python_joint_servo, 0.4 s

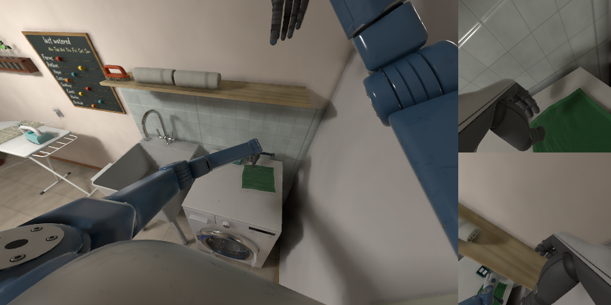R joints 103 -5 -44 58 40 -111 43, 828 102 816, 0 0 -100, 100 0 0, 136, tips 21 -15 175, 30 148 177, 6 149 178, -18 150 173, -40 147 146. L joints 53 18 -63 64 21 -63 58, 929 132 77, 0 2 -100, -98 -19 -1, 34, tips 22 -39 176, 30 -94 177, 6 -95 178, -18 -95 173, -40 -98 155. Torso joints 598. Camera 141 31 869, 70 26 -67, 34 -94 0
right.servo_j([1.790, -0.090, -0.773, 1.018, 0.706, -1.938, 0.753])
right.gripper.move(0.136)
right.move_thumb(0.021, -0.015, 0.175)
right.move_index(0.030, 0.148, 0.177)
right.move_middle(0.006, 0.149, 0.178)
right.move_ring(-0.018, 0.150, 0.173)
right.move_little(-0.040, 0.147, 0.146)
left.servo_j([0.919, 0.318, -1.098, 1.116, 0.363, -1.105, 1.018])
left.gripper.move(0.034)
left.move_thumb(0.022, -0.039, 0.176)
left.move_index(0.030, -0.094, 0.177)
left.move_middle(0.006, -0.095, 0.178)
left.move_ring(-0.018, -0.095, 0.173)
left.move_little(-0.040, -0.098, 0.155)
torso.move(0.598)

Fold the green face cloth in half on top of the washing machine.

right.servo_j([1.792, -0.092, -0.773, 1.017, 0.706, -1.938, 0.753])
left.servo_j([0.939, 0.159, -1.113, 0.876, 0.306, -1.000, 1.036])
left.move_middle(0.006, -0.094, 0.178)
